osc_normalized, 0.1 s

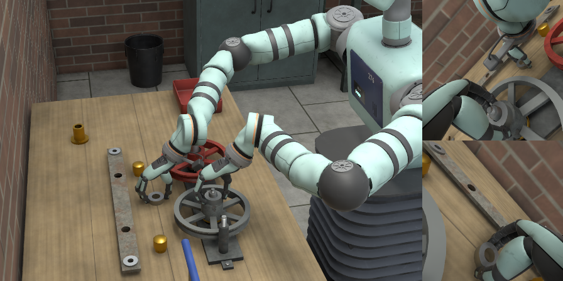R 635 -3 12, -1 0 -100, 100 2 -1, 36, tips 12 14 105, 18 63 105, 3 62 105. L 515 113 82, 1 -2 -100, -100 -2 -1, 35, tips 13 -13 105, 18 -62 106, 3 -60 105. Base. Camera 761 1247 970, -18 -83 -53, -98 21 0

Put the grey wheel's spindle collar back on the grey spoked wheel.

[-0.002, -0.001, 0.044, 0.000, -0.001, -0.007, -0.19, 0.000, -0.025, 0.000, 0.000, 0.028, 0.000, 0.000, 0.025, 0.000, 0.000, 0.000, 0.000, 0.000, 0.000, 0.000, -0.19, 0.000, 0.025, 0.000, -0.003, -0.035, 0.000, 0.000, -0.034, 0.000, 0.000, 0.000, 0.000]
